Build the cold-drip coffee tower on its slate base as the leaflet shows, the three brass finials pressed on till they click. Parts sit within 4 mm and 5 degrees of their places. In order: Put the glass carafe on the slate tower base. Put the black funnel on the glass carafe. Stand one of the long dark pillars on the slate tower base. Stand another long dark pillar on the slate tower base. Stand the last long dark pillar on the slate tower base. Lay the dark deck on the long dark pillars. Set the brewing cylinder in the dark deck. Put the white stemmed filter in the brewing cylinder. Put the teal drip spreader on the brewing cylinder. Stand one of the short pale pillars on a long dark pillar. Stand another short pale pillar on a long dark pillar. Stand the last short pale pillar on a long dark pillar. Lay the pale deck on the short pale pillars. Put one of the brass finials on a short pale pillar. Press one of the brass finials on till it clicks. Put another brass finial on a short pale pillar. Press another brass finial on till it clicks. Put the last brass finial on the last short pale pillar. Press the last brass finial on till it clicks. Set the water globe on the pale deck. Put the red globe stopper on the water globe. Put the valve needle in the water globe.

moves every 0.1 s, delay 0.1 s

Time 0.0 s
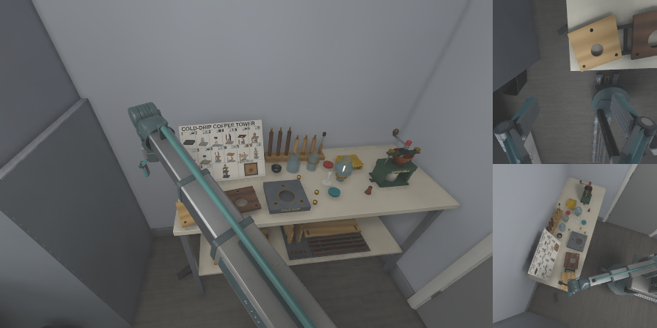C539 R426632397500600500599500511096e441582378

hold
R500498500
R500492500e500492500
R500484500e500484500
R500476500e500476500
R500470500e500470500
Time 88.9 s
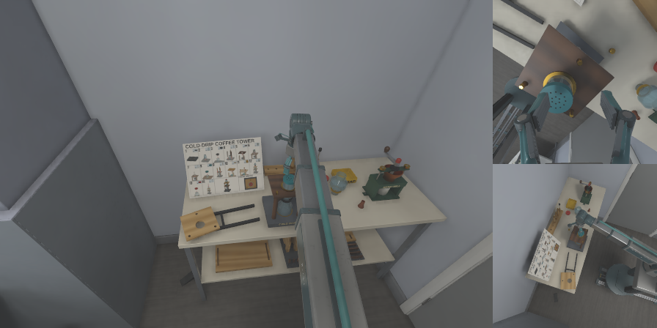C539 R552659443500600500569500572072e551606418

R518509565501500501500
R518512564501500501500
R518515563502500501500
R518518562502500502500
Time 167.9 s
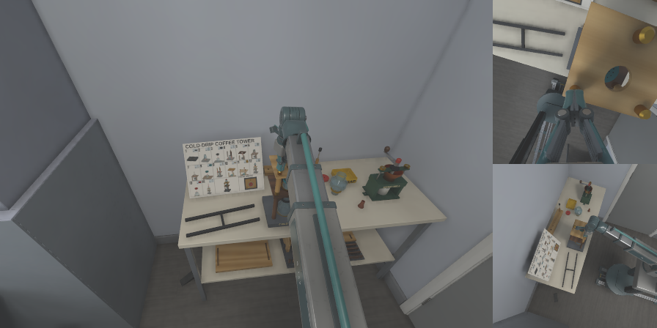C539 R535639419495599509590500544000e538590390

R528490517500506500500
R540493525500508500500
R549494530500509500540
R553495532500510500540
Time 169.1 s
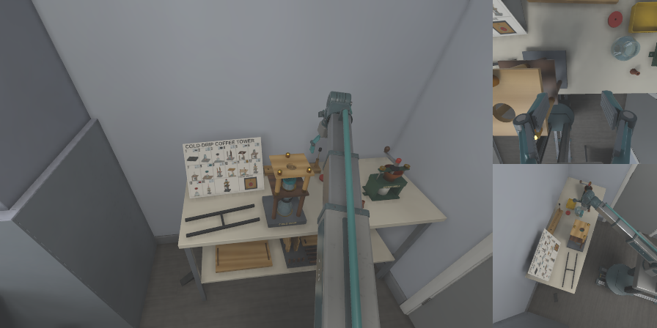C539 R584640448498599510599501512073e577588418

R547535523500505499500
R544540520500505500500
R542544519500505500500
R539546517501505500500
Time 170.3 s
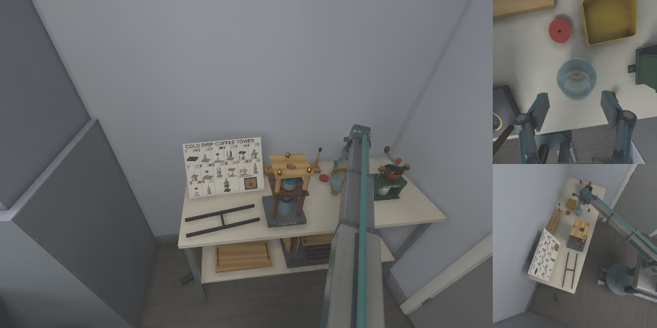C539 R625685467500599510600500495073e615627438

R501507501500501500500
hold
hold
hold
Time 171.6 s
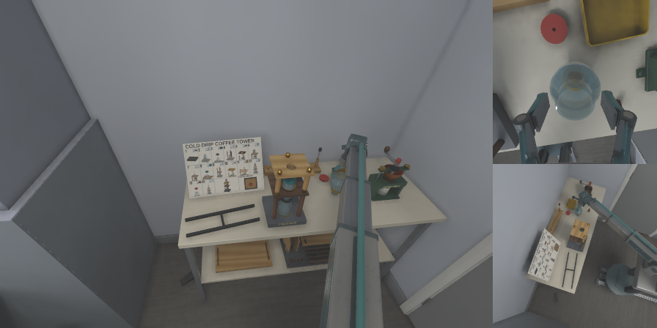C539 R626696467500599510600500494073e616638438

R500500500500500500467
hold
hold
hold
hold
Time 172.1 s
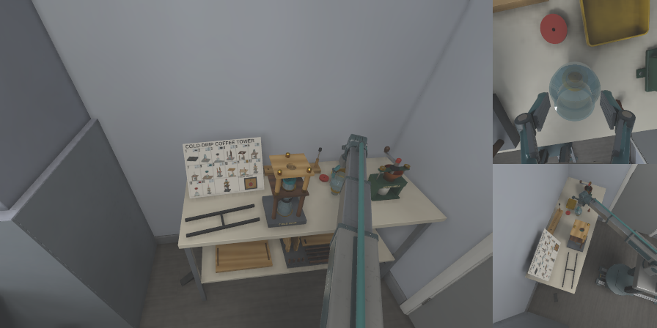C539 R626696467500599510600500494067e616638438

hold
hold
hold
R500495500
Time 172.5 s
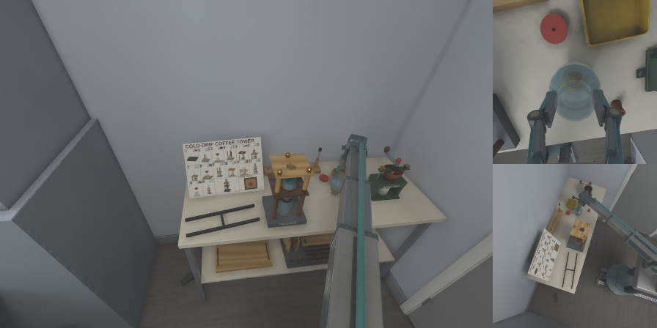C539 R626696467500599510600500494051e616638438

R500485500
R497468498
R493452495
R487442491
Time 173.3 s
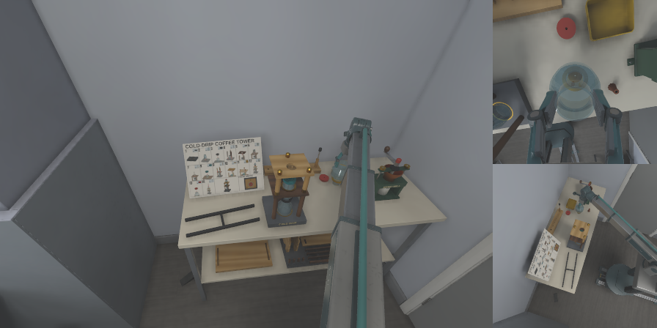C539 R619671463500599510600500494051e610616434

R470443479
R470443479
R469443479
R470443479
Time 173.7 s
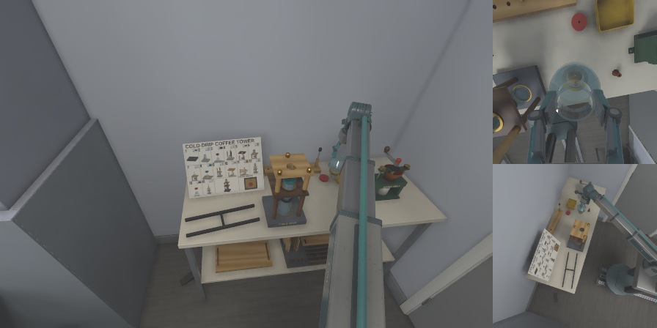C539 R608650455501599510600500494051e600598426

R470443479
R468444479
R466446479
R461450479
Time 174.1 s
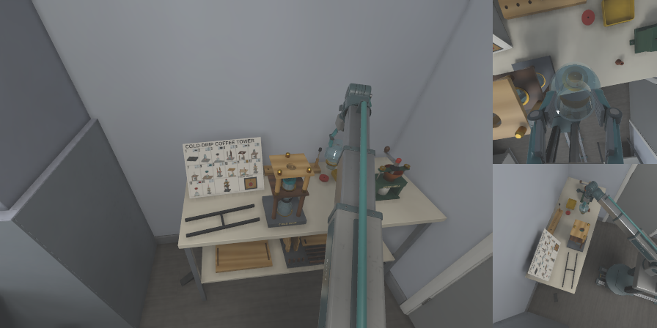C539 R597630448501599510600500494051e590580419

R454456479
R448465480
R442474481
R439482482500500500500
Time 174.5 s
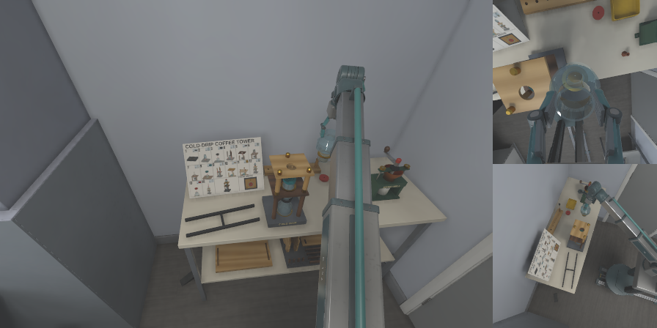C539 R582614440501599510600500494051e576566412

R436488483
R440493484
R447498486
R461504490
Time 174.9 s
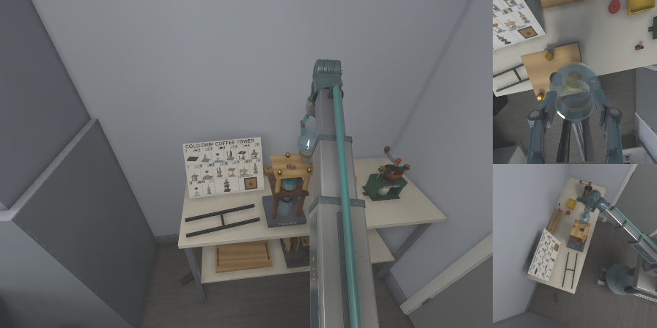C539 R559609434501599510600500494051e556562405

R476511494
R488512498
R496508499
R499503500
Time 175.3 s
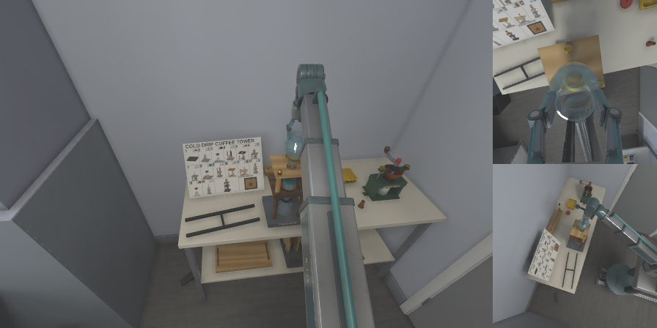C539 R549612431501599510600500494051e547565402

hold
hold
hold
R500500499
R500502499
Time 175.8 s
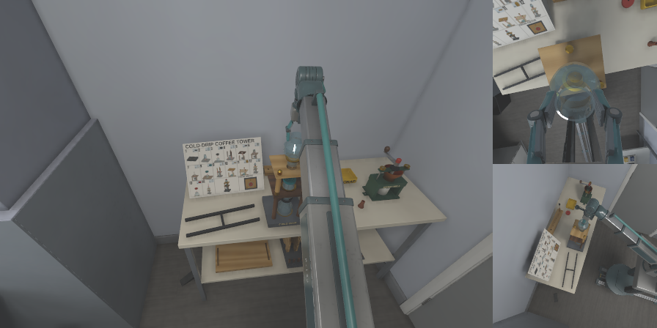C539 R548613431501599510600500494051e547566402

R500504499
R500505500
R500506500
R500506500
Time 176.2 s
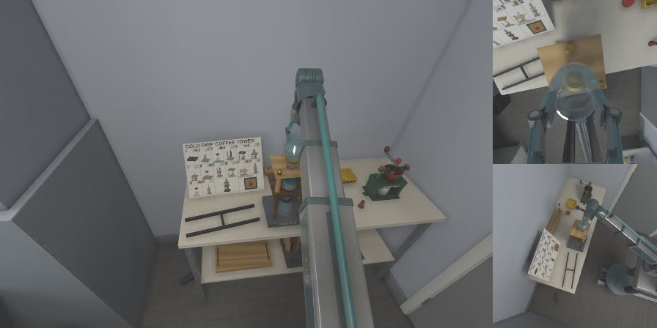C539 R548614431501599510600500494051e547567402

R500505500
R500505500
R500505500
R500505499
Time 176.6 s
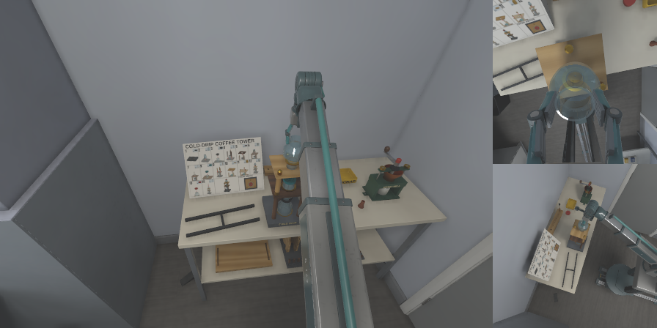C539 R548617431501599510600500494051e547569402

R500505499
R500505500
R500506500
R500506500
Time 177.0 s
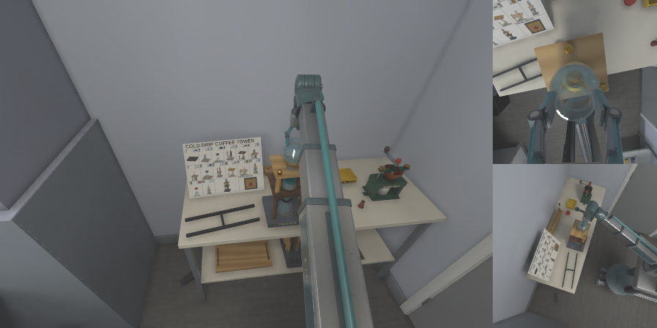C539 R548619431501599510600500494051e547571402

R500506499
R500505500
R500505500
R500505500
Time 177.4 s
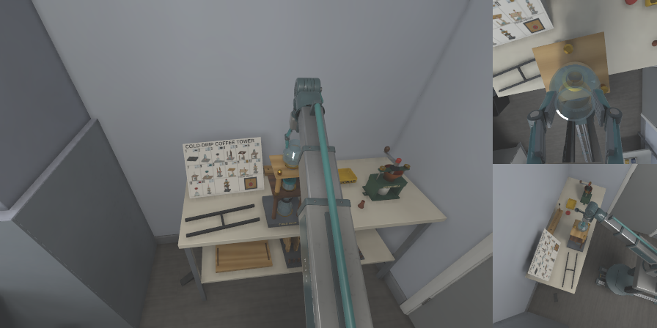C539 R548621431501599510600500494051e547574402

R500505499
R500505499
R500504500
hold
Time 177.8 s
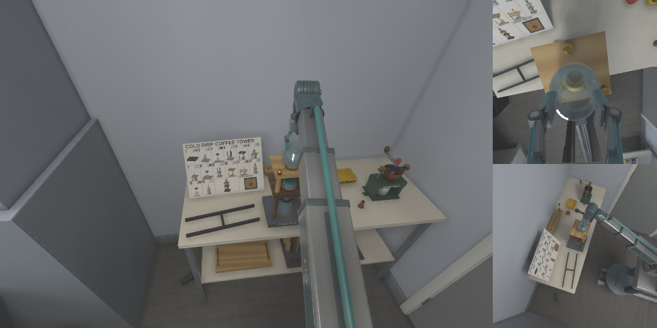C539 R548623431501599510600500494051e547575402

hold
R500501500500500500514
hold
hold
hold
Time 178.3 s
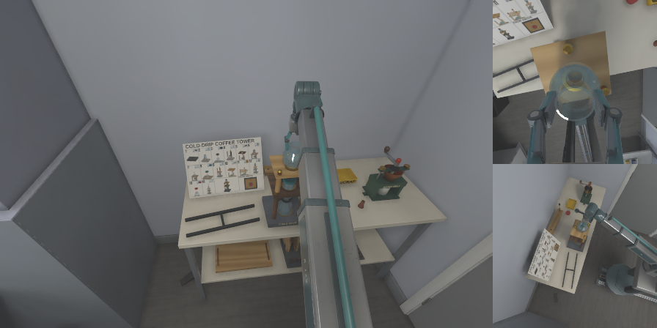C539 R548624431501599510600500494053e547576402

hold
hold
R500498500
R500489500
R500478500
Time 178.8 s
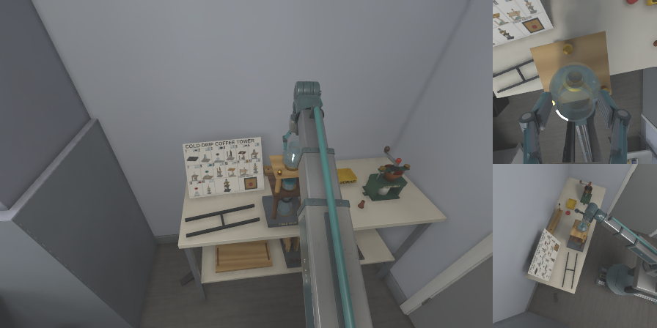C539 R548624431501599510600500494065e547576402

R501465501
R503458503
R508463508
R514476514
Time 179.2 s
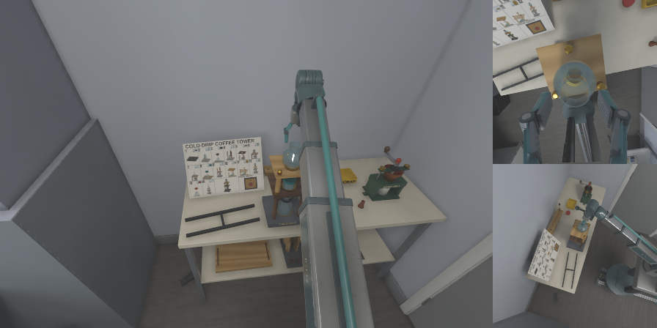C539 R549613431501599511600500494065e547567402

R520498521
R526517527500500500511
R529534530
R531543532
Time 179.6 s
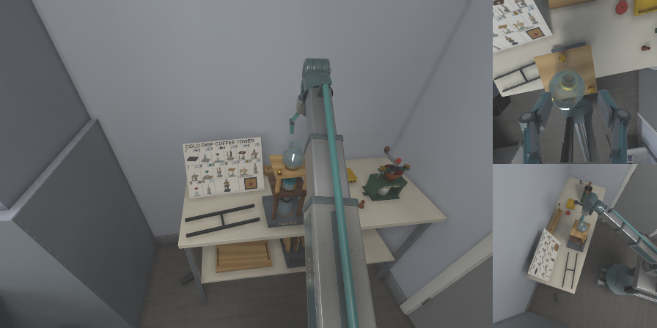C539 R555610438500599510600500494065e553563409

R531547532
R531548532
R531549532
R531549532
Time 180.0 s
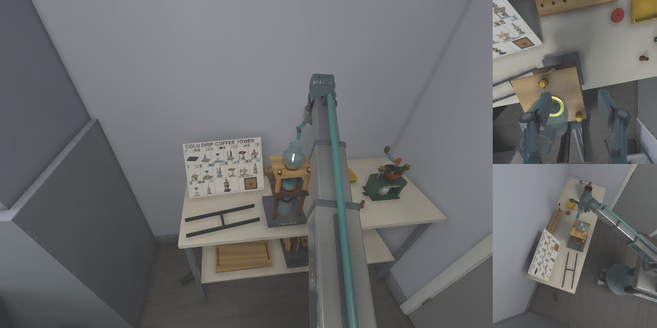C539 R566626449500599510600500494066e563577420

R531549532
R532548532
R531548532
R532548532
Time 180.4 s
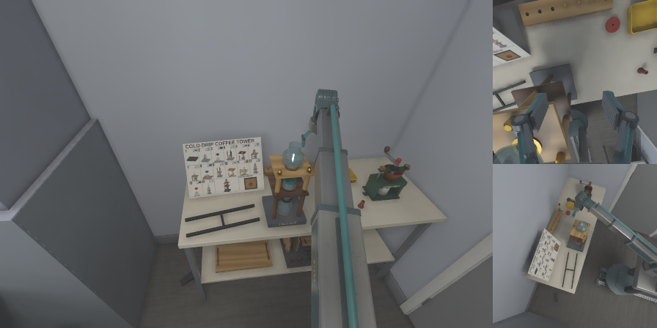C539 R577643461500599510600500494076e573592431

R531549532
R531549531
R531550530
R530551528
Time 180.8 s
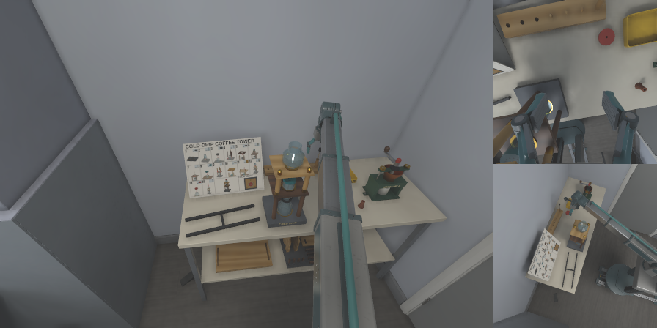C539 R589661473500599510600500494076e583607443

R530552526
R530553524
R529554523
R528555521
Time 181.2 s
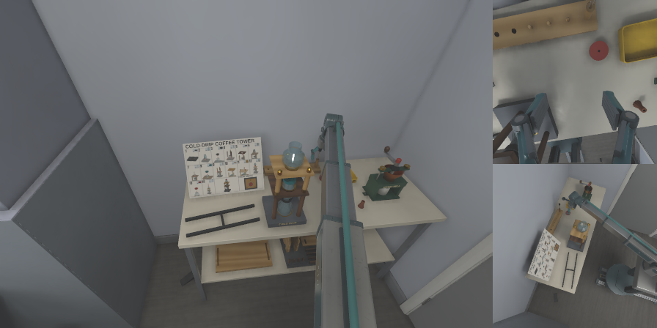C539 R598677481500599510600500494076e593624452

R528556519
R529556518
R527555517
R524551516
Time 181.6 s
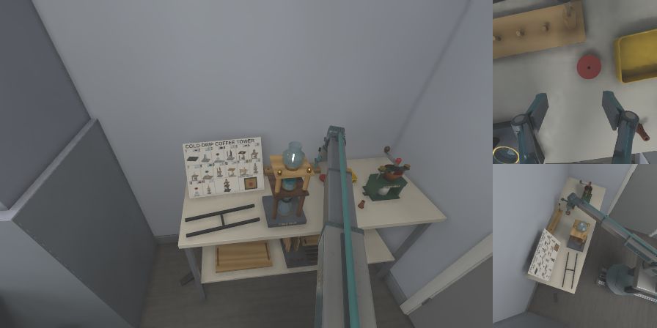C539 R610700490500599510600500494076e602642460

R518541511
R511530506
R504517502
R501507501
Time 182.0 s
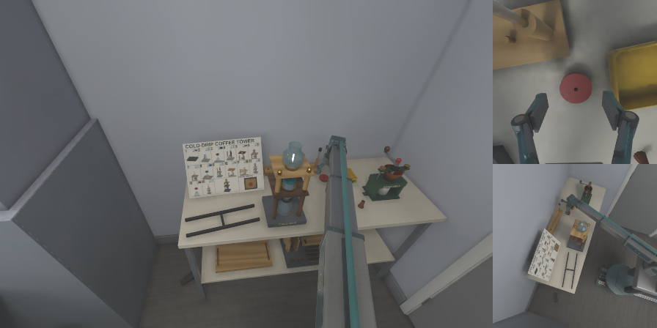C539 R617716494500599510600500494076e609656465

hold
hold
hold
R499507500
R499514500
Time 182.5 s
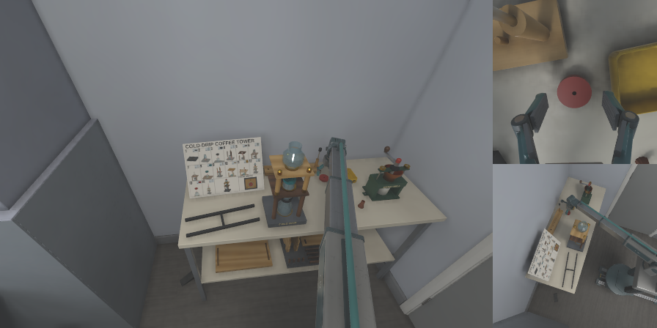C539 R617718494501599510600500494076e609658465

R499517500
R500515500
R500510500
hold
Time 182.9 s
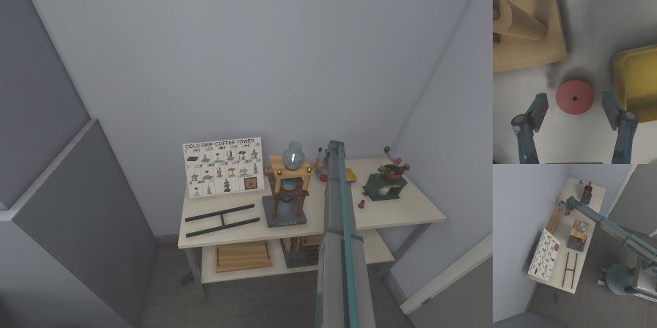C539 R617723494501599511600500494076e609662465

hold
R500500500500500500469
hold
hold
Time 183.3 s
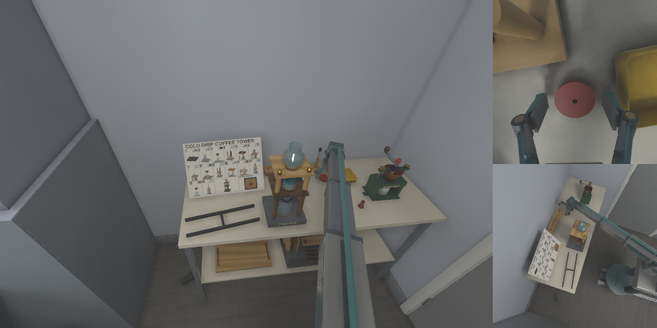C539 R617724494501599511600500494076e609663465

hold
hold
hold
R500498500
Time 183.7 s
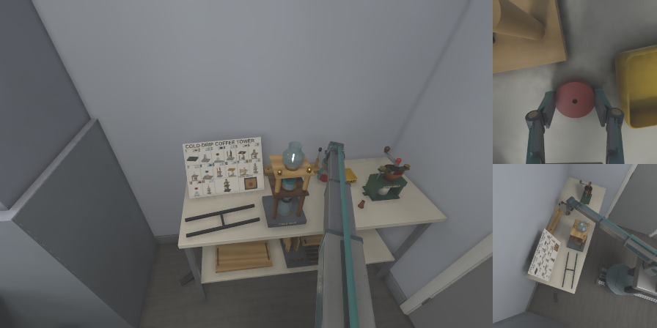C539 R617724494501599511600500494054e609663465

R500490499
R499478499
R496462495
R492450491
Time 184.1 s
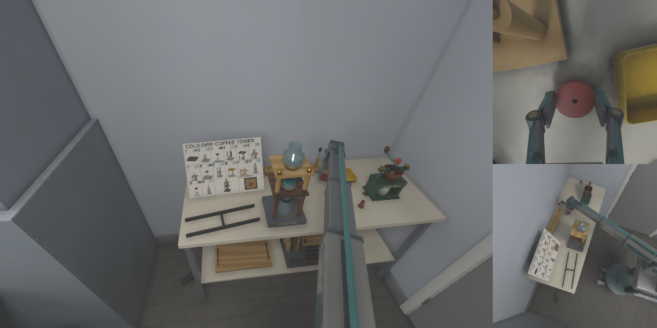C539 R617721494501599511600500494054e609660465

R487443485
R482443479
R479444475
R477445473
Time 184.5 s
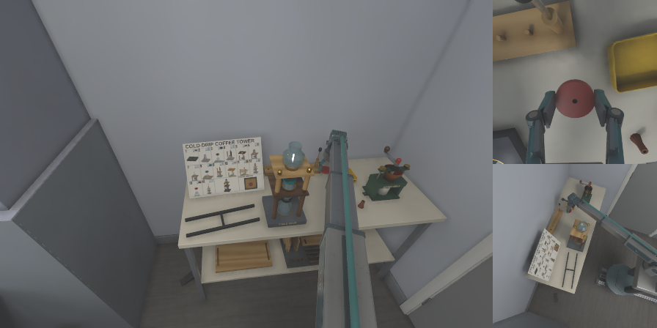C539 R613702490501599511600500494054e605643460

R476446471
R475446471
R475446472
R475446472
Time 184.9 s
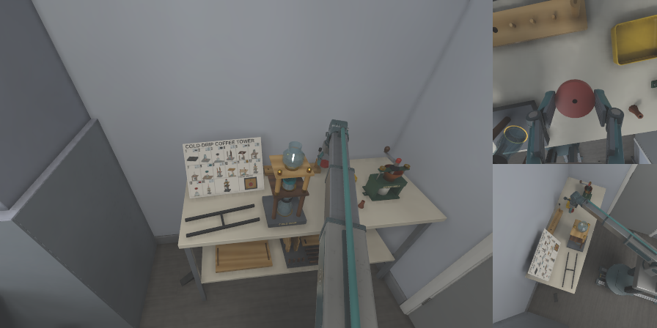C539 R605682479501599511600500494054e597626449

R475446472
R475446471
R475446471
R475446472
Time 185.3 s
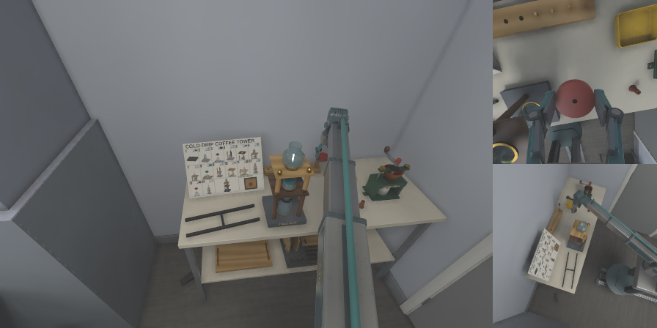C539 R596662469501599511600500494054e589609439

R475446472
R476447472
R476447471
R475447471
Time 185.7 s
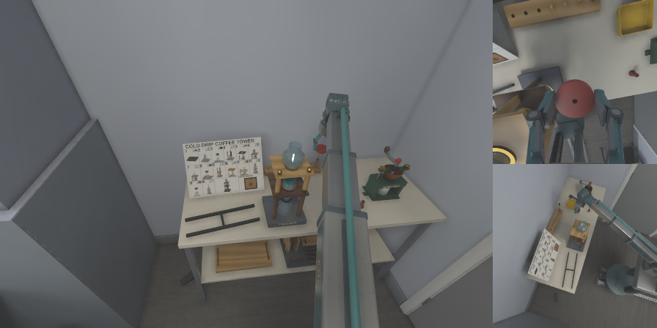C539 R587643459501599511600500494054e580592429

R474446471
R474447471
R469452471
R462458470
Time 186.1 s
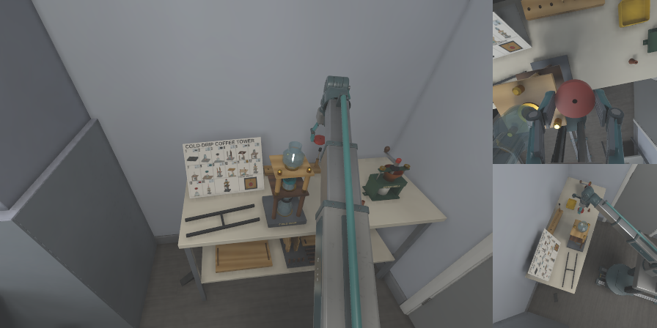C539 R577623448501599511600500494054e572575419

R454469470
R449479471
R450488474
R455493478
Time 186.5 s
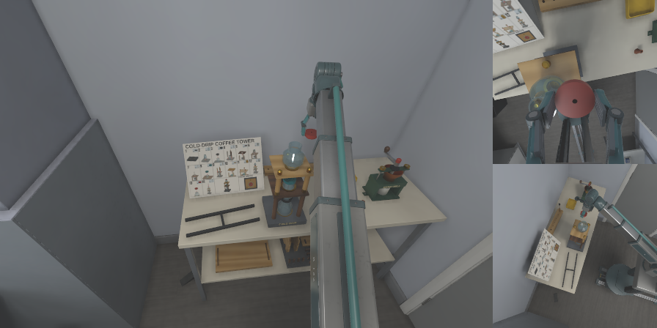C539 R562611438501599511600500494054e559564409

R468501484
R480507491
R491507496
R497504499
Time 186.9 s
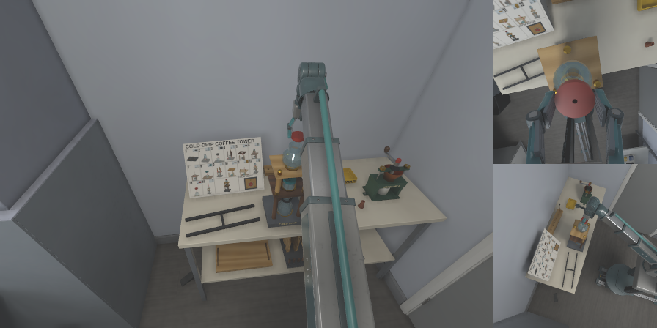C539 R549610431501599511600500494054e548564403

hold
hold
hold
R500502500
R500504500
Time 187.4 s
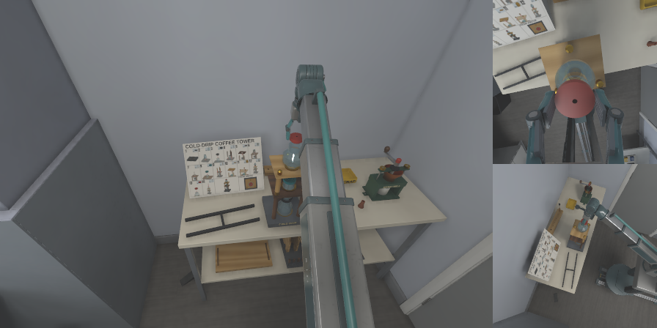C539 R548611431501599511600500494054e547565402

R500506500
R500507501
R500507501
R500507500
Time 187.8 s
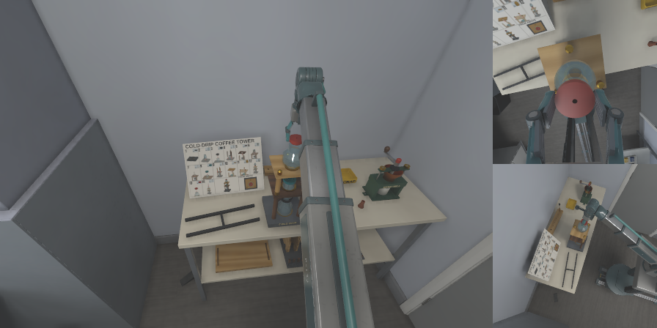C539 R548614431501599511600500494054e547567402

R500506500
R500506500
R500506500
R500506500
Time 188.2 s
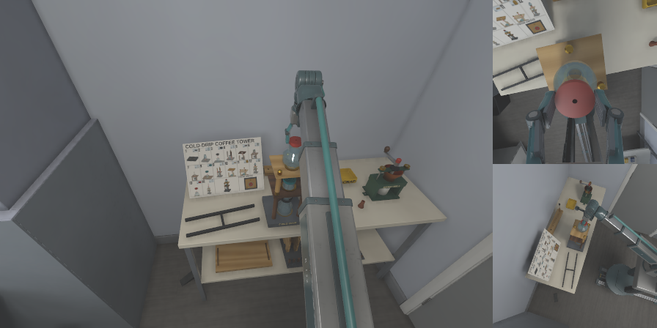C539 R548616431501599510600500494054e547569402

R500506500
R500506500
hold
R500502500
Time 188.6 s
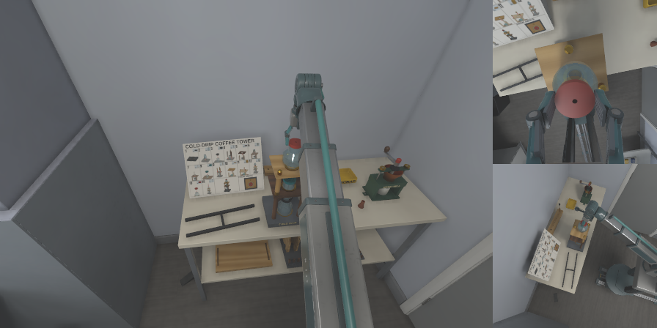C539 R548618431501599511600500494054e547571402

hold
R500501500
hold
R500501500500500500516
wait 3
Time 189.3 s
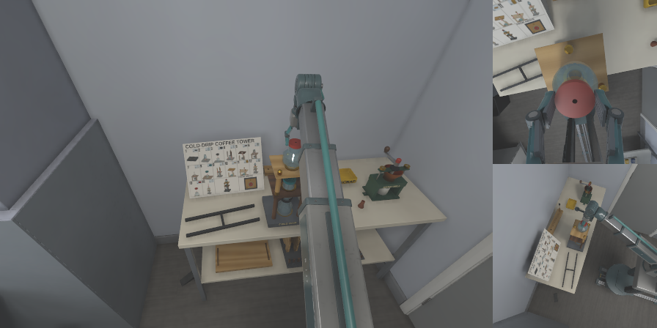C539 R548618431500599511600500494057e547571402

hold
hold
R500498500
R500490500
R501479501
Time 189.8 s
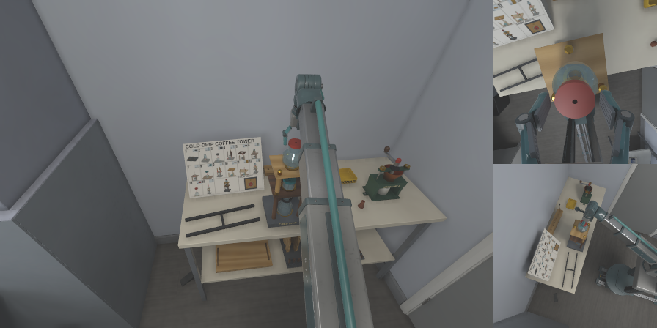C539 R548618431500599511600500494070e547571402

R503470506501500500500
R507468513502500500500
R513479524502500500500
R520493534502500500500
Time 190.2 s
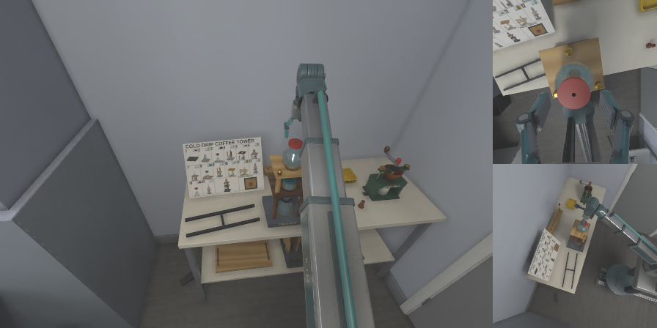C539 R549609433500599512600500494070e548563404

R526508544502500500500
R529518549503500500466
R531525550503500499500
R532528549503500499500
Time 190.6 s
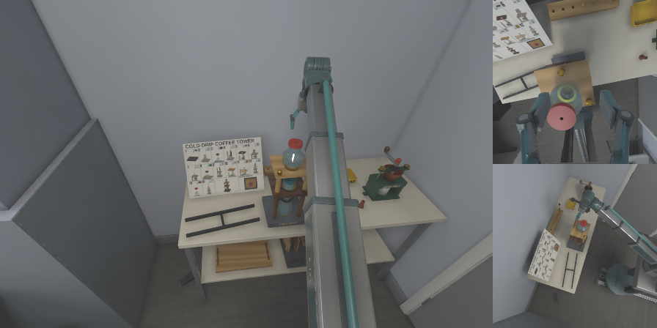C539 R558610447500599514600501494070e555563416

R531531548
R531533546502500500500
R531536544
R531538542
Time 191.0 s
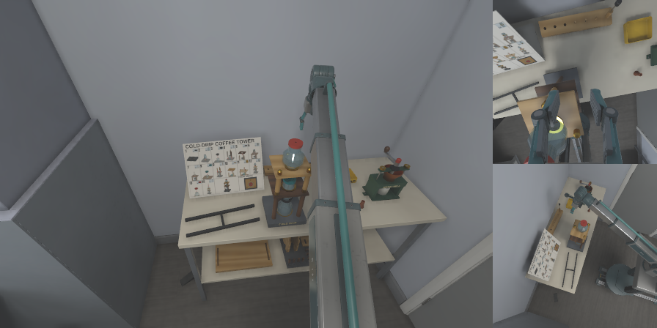C539 R569621465501599517600500494038e565572432

R531540540
R531541539502500499500
R530542538
R530542538
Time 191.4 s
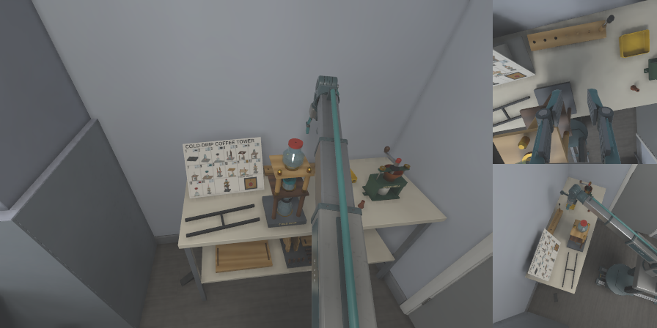C539 R580635479501598517600500494036e575585446

R531542538501500500500
R530543539
R531542538501500500500
R531542538
